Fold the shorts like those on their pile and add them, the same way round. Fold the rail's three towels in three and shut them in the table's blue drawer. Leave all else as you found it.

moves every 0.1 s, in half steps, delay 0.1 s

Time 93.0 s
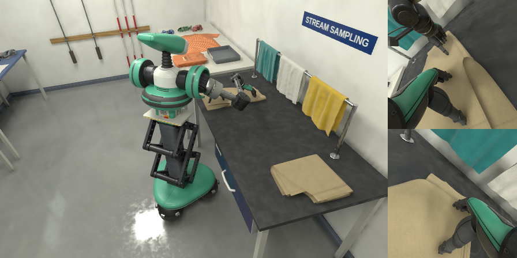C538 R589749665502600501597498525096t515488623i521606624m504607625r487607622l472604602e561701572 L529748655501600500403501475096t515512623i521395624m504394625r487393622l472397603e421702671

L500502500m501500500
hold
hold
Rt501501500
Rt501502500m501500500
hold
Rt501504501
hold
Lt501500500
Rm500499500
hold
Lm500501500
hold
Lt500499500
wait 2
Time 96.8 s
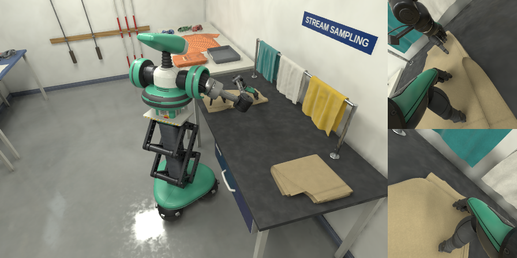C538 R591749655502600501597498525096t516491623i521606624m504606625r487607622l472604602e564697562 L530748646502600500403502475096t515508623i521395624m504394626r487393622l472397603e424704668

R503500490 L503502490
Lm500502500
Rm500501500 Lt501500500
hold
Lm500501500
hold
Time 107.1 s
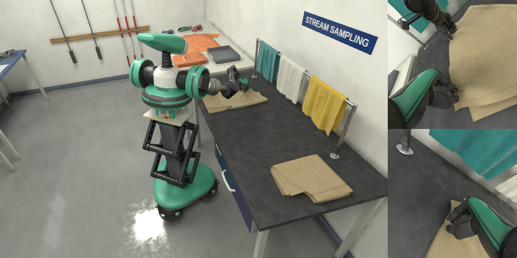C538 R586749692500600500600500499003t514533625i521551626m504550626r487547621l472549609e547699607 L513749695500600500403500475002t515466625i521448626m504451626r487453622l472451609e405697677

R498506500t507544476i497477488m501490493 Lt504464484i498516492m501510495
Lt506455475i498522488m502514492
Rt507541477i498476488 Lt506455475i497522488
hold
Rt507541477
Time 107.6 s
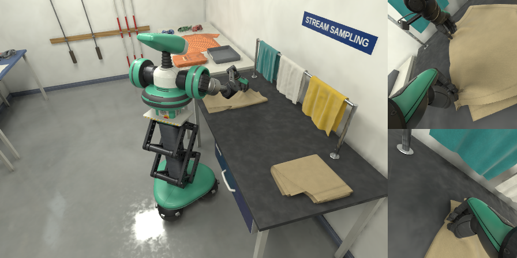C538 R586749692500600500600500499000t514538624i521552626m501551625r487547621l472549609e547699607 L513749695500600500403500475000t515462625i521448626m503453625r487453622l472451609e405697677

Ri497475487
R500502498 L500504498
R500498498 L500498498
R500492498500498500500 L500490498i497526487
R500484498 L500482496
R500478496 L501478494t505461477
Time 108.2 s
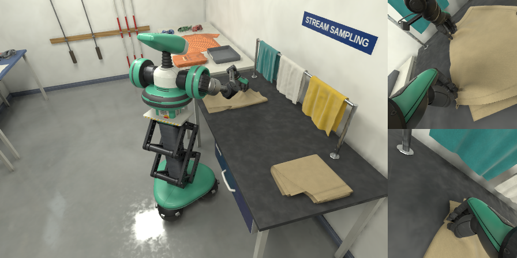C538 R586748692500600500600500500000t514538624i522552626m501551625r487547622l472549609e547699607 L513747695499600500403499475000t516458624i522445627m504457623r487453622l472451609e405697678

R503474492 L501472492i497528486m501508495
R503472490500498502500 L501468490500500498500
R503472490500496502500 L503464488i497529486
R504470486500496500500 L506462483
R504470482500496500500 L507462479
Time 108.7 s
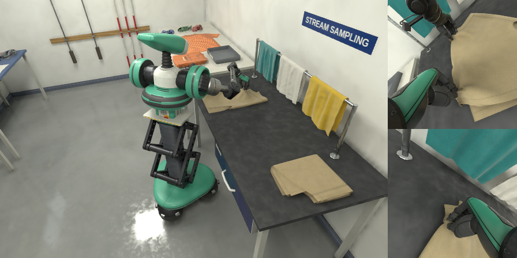C538 R587741690500600500600500502000t514538624i522552626m501551625r487547622l472549609e550699604 L513739692500600500403500475000t516457624i522445627m505455624r487453622l472451609e405695679

R505470478500496500500 L507464473
R507468473500496500500 L508464469
R508468471 L508462465
R508470469498496500500 L509462463
R508472471 L508466465
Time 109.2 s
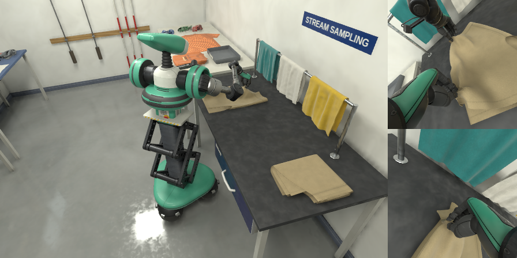C538 R588734683500600500600500505000t514538624i522552626m501551625r487547622l472549609e554698598 L515730685500600500403500475000t516457624i522445627m505455624r487453622l472451609e407693679

R508472471500496500500 L510470465
R507476473 L510472469
R507480475 L507476473
R504486484 L504484480
R501492494 L501492490
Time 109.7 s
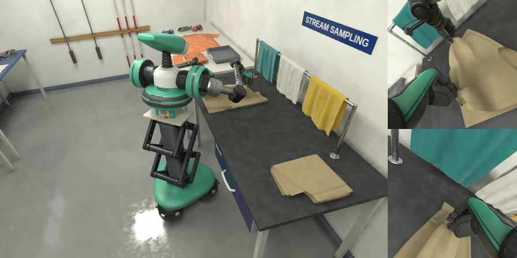C538 R590727676500600500600500507000t514538624i522552626m501551625r487547622l472549609e558698591 L517722676500600500403500475000t516457624i522445627m505455624r487453622l472451609e410691680

hold
hold
hold
R500500500500498500500
hold
L500500500
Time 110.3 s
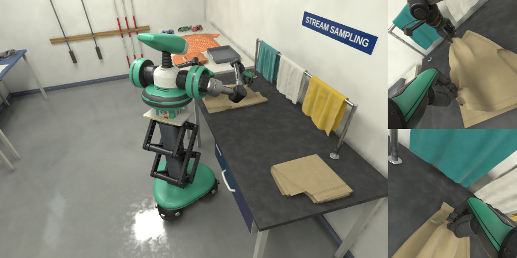C538 R590727676500600500600500508000t514538624i522552626m501551625r487547622l472549609e559698590 L517722676500600500403500475000t516457624i522445627m505455624r487453622l472451609e411691680

hold
R500498496 L500498498
R501490490 L503486488e505490505
R504482482500498500500 L505474478
R507474477e515488478 L507464473
R507472473500496500500 L510460467
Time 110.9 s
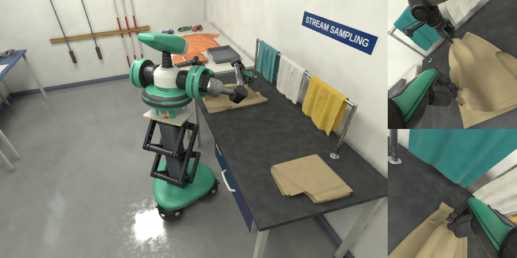C538 R591725674500600500600500509000t514538624i522552626m501551625r487547622l472549609e559697589 L518719673500600500403500475000t516457624i522445627m505455624r487453622l472451609e412690681

R508468469 L511456463
R509468463500496502500 L511456459498498500500
R509466461500494502500 L513454455
R509466457 L514452451
R512468453498496500500 L514452447
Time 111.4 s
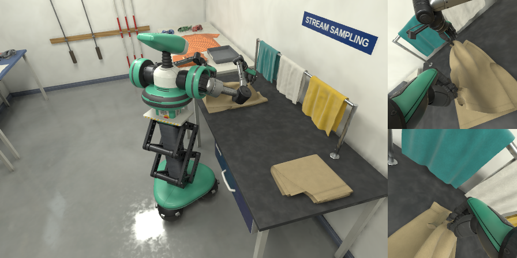C538 R593717665500600500599500513000t514539624i522552626m501551625r487547622l472549609e564694580 L521707663500600499403500474000t516457624i522445627m505455624r487453622l472451609e418686680

R512468451498494500500 L515452445
R512470449500494500500 L515454443
R512472449500494500500 L515456443
R512476447500494500500 L515460441
R514478447500494500500 L517464442
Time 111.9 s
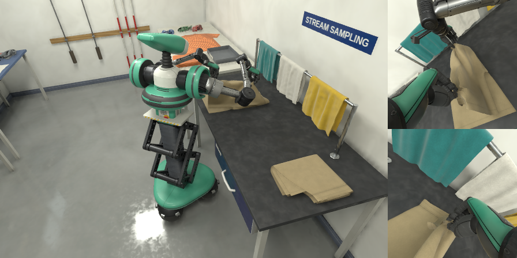C538 R596709652500600500598500518000t514539624i522552626m501551625r487547622l472549609e567690568 L525696648500600499403500474000t516457624i522445627m505455624r487453622l472451609e429680679

R515478445500494500500e510464437 L517466444
R512480447500494502500e508458436 L515468443e540470485
R510482447498496502500e506452436 L513470445e534458488
R512484451498496500500e502446438 L512474449e529450491
R510488455500496500500e497446441 L514478453e525448491
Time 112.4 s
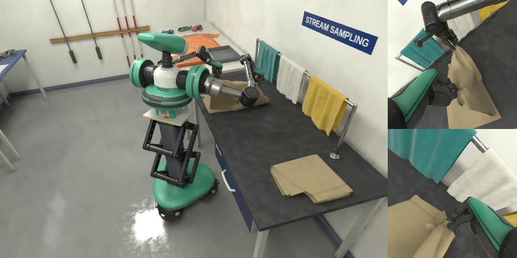C538 R600705638500600500598500522000t514539624i522552626m501551625r487547622l472549609e569681551 L529688634500600500403500474000t516457624i522445627m505455624r487453622l472451609e440673675

R507490461500494500500e492466451 L511480457e521448490
R506490465 L511482463e515450492
R506494470 L508488471e511458493
R504496482 Le507474495
R503498494500498500500 L501498494
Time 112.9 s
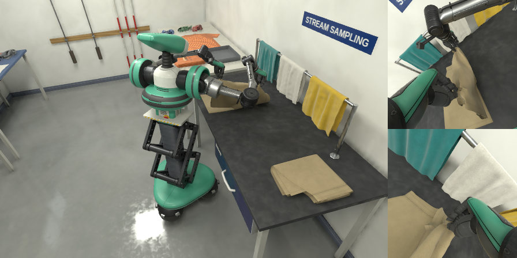C538 R602703629500600500597500525000t514539624i522552626m501551625r487547622l472549609e567676540 L532684624500600500403500475000t516457624i522445627m505455624r487453622l472451609e445660672

hold
R500498500498500500500
hold
hold
hold
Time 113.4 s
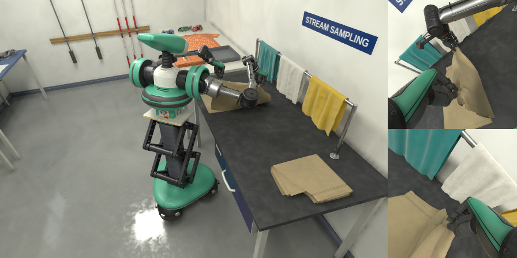C538 R602702628500600500597500525000t514539624i522552626m501551625r487547622l472549609e567677540 L532684624500600500403499475000t516457624i522445627m505455624r487453622l472451609e445659672

hold
hold
hold
hold
hold
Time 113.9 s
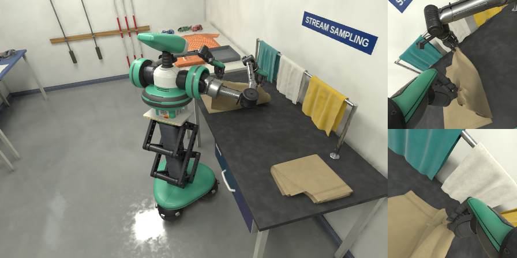C538 R602702628500600499597500525000t514539624i522552626m501551625r487547622l472549609e567677540 L532684624500600499403500475000t516457624i522445627m505455624r487453622l472451609e445659672

hold
hold
R497500508500500498500 L498506504e493496505
R494500515502502496500 L495516509e487492510
R491500521502502496500 L494522513e480486514
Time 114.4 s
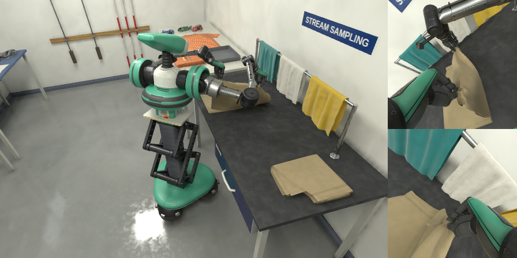C538 R602703629501600500597500525000t514539624i522552626m501551625r487547622l472549609e567676540 L531685624500600500403499475000t516457624i522445627m505455624r487453622l472451609e445659672

R491500523500504496500e508476513 L494526515e478484515
R493502523501504494500e508492521 L492528519e480494514
R493506527503504492500e505522527 L491532521
R492510531503504492500e502538534 L491536525500502498500
R490510535503506494500 L490538529
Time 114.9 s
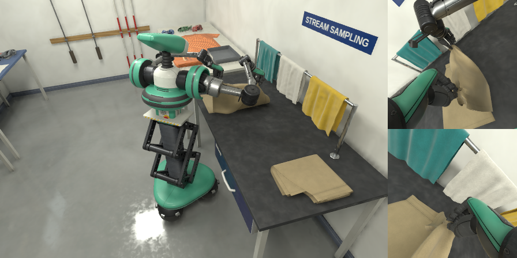C538 R600704636506600501597494522000t514539624i522552626m501551625r487547622l472549609e569674545 L530692629500600500403500475000t516457624i522445627m505455624r487453622l472451609e440657676

R490512535501506492500 L490540531
R488514535501506492500 L490542535
R489520537501506492500 L487542541
R489524539503506492500 L487542545
R489528539501506490500 L486542549
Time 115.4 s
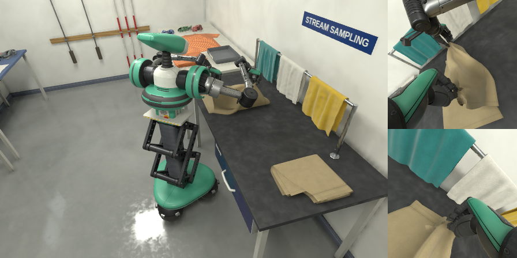C538 R598708646512599502598488517000t514539624i522552626m501551625r487547622l472549609e569685556 L527703638500600500403500475000t516457624i522445627m505455624r487453622l472451609e432663680

R489530539501506490500 L486542551
R489532537501506490500 L484544550
R487532537503506492500 L484542550
R488530535501506492500 L486540549
R490528535501504492500 L486540547e469512508
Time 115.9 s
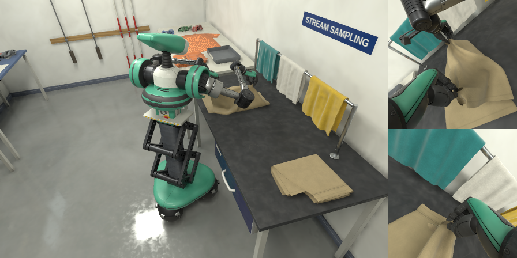C538 R595716656520598502597480511000t514539624i522552626m501551625r487547622l472549609e566693567 L524714652501600500403501475000t516457624i522445627m505455624r487453622l472451609e423670683

R492528533501504492500 L487540545
R492528531501504492500 L487536545
R492526529501504492500 L487534543
R491526527501504494500 L487532539
R493524523501504494500 L490530535
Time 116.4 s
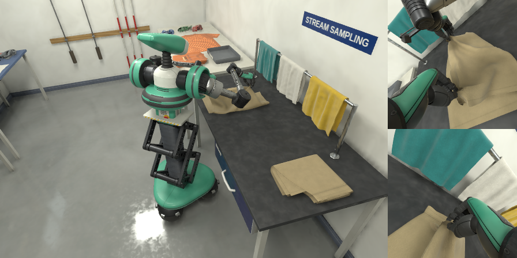C538 R593724664527596502596473507000t514539624i522552626m501551625r487547622l472549609e562698576 L520725663501600500403501475000t516457624i522445627m505455624r487453622l472451609e415674685

R493520521501504494500 L490526533
R494520517501504494500 L490524529
R494516515 L493520523
L496510514
R500502504
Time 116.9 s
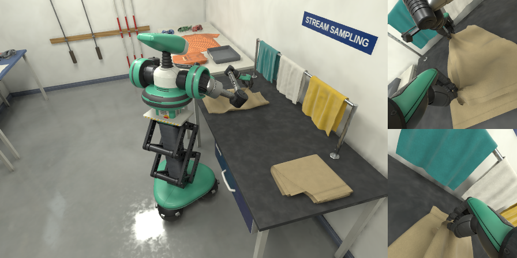C538 R592729669531595501595469504000t514539624i522552626m501551625r487547622l472549609e559701582 L518731671501600500403501475000t516457624i522445627m505455624r487453622l472451609e411676685

L500498500
hold
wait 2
R496498500500500502500 L495506505500500502500
R494498501500500504500 L492512513
R490498503501500508500 L490516519
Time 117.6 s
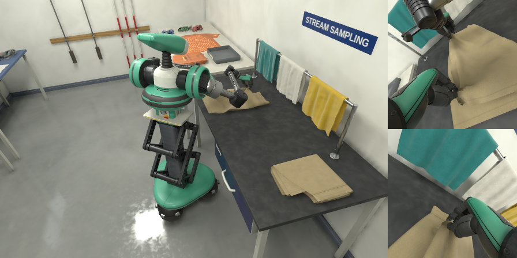C538 R592729669530595501595470505000t514539624i522552626m501551625r487547622l472549609e559702582 L518731671500600500403500475000t516457624i522445627m505455624r487453622l472451609e411677685

R490498503501502510500 L489520523
R488500503499502510500 L487524525502500500500
R485500504499500512500 L487526527
R483500504501500512500 L489526527
R484498502500500514500 L489526525500500502500e492502501
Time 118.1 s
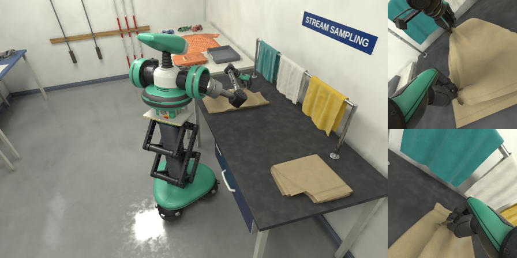C538 R588729670522598501597478504000t514539624i522552626m501551625r487547622l472549609e558702584 L515737677500600500403500475000t516457624i522445627m505455624r487453622l472451609e408679685

R484500500498500516500 L489528523e494502499
R486500500498500518500 L491526523e494506499
R488500501500500516500 L492526519e494508497
R488502501500500516500 L492524517
R490500499500500514500 L494518515
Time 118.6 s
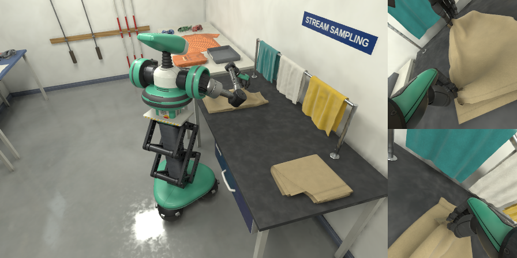C538 R584729670508600500600492504000t514539624i522552626m501551625r487547622l472549609e557702585 L513744683499600500403499475000t516457624i522445627m505455624r487453622l472451609e406680684

R490502499499500512500 L497516510
L497510506
hold
hold
hold
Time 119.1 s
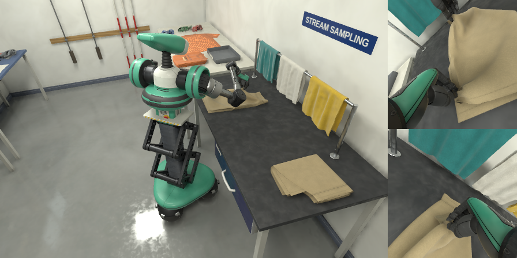C538 R582730670500600500600500504000t514539624i522552626m501551625r487547622l472549609e557703586 L512747686499600500403499475000t516457624i522445627m505455624r487453622l472451609e405681684

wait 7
L500500500
hold
hold
hold
hold
L498502500t505464479i497528487r500499500
L496502500t503479489i498516493m499498498r499491501l498493501
L494502499t500507499i499495498m499482501r498479501l498482501
L494500499t499526502i499482500m499469503r499475501l500475500
L494500499t500531502i499480498m500475502r501484499
L494500499t500527500i500482498m500485499r502491499
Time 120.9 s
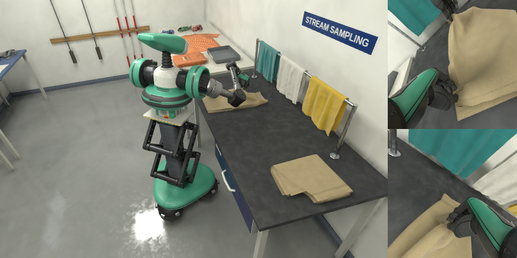C538 R582730670500600500600500504000t514539624i522552626m501551625r487547622l472549609e557703586 L511747686499600500403499475023t515470624i521433627m504432626r486431623l471430610e405681684

L494500499t500517498i500493499m500495499r501494499l501494499
Li500499500m500498500
L496498498t500499500
L494500497t500486500i500504499m500503499r500504500l501503500
L494500499t502470496i500512498m500507498
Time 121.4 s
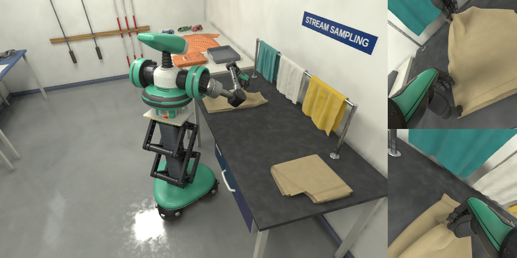C538 R582730670500600500600500504000t514539624i522552626m501551625r487547622l472549609e557703586 L510748685499600500403499475052t515490623i521423625m504424625r487423622l472422609e403681684

L494502499t503460489i500519496m500511497r500504500l500504500
L494502499t502473492m500510498r500505500l500505500
L494502499t500492499i500507499m500507500r500508500l500508500
L494500499t499507505i500501501m500504501r500509500l500509500
L494500499t499510505i500500501r500508500l500508500
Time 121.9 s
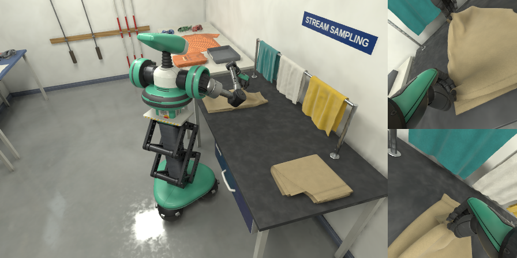C538 R582730670500600500600500504000t514539624i522552626m501551625r487547622l472549609e557703586 L509748685499600500403499475002t517454618i521439623m504437623r487433622l473431609e402682684

L494502499t499509504i500500502m500502501r500506500l500506500
Lt499507502i500499501r500504500l500504500
Lt499505502r500503500l500503500
Lr500503500l500503500
Lt499503502i500499501
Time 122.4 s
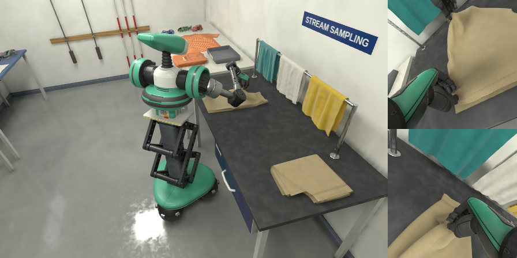C538 R582730670500600500600500504000t514539624i522552626m501551625r487547622l472549609e557703586 L508748685499600500403499475012t516466623i521438624m504439624r487441622l472439609e401682684

Lt500503501m500500501l500501500
L500496500m500501501
L500484502i500500501r500501500l500501500
L500468504500500498500
L499454506496500498500i500501500m500501500r500501500
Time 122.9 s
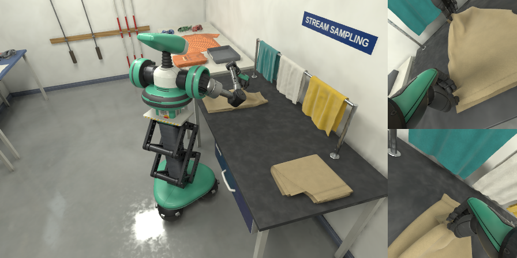C538 R582730670500600500600500504000t514539624i522552626m501551625r487547622l472549609e557703586 L508746685499600500403499475016t515469624i521437626m504440625r487443622l472441609e401681684

L497448508492500497500t500502501i500498500m500495500r500491500l500492500
L498444516486500496500t500508501i500492500m500489500r501489499l500489500
L497446526479500493500t500513500i500486500m500485500r501485500l500486500
L498448532475500493500m500489500r500489500l500488500
L498452536476500495500r500491500l500490500
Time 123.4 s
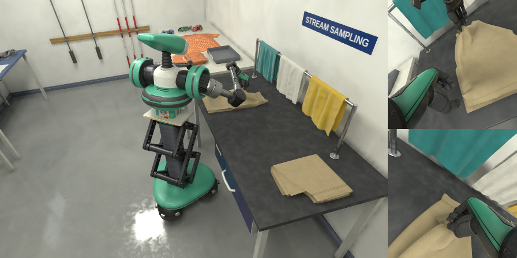C538 R582730670500600500600500504000t514539624i522552626m501551625r487547622l472549609e557703586 L507733689503599488403500475036t515479625i521427626m504427625r488430622l472429609e398677685

L498460534480500496500
L499470528484500496500r500497500
L498484514490500497500
hold
L500500500
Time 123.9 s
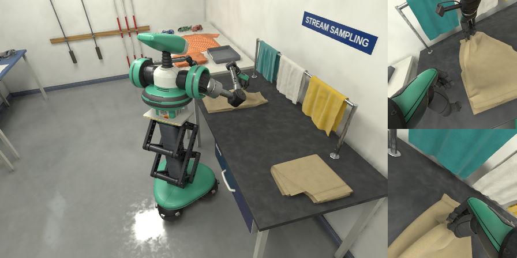C538 R582730670500600500600500504000t514539624i522552626m501551625r487547622l472549609e557703586 L507725695507597475403500475044t515483624i521424626m504424625r488423622l472421609e397676685

hold
L504500502
R502498498504496500500 L511498507496500500500
R502494496510492501500 L523498513492500499500
R505492493512490501500 L534496518488500497500e538502499
R505492493514488502500 L542496521486500496500
